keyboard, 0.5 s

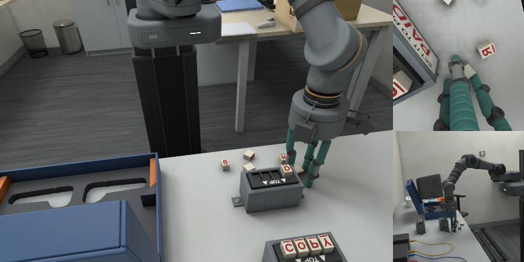R 219 475 440, 0 100 0, -36 0 93, 38. Camera 490, -3 61 79, 100 5 0

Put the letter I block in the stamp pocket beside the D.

> q1 x38
